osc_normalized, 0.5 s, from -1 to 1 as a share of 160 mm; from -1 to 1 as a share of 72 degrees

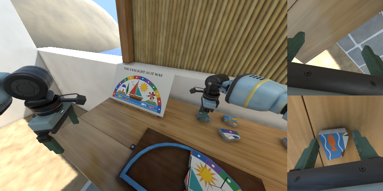R 654 -302 25, 0 0 -100, 94 -34 0, 65. L 426 298 111, 0 0 -100, -97 -22 0, 110. Base. Camera 229 6 423, 83 6 -55, 7 -100 0

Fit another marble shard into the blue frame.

[0.000, -0.001, -0.003, 0.000, 0.000, 0.000, 0.53, 0.000, 0.000, 0.000, 0.000, 0.000, 0.000, -1.00, 0.000, 0.000, 0.000]
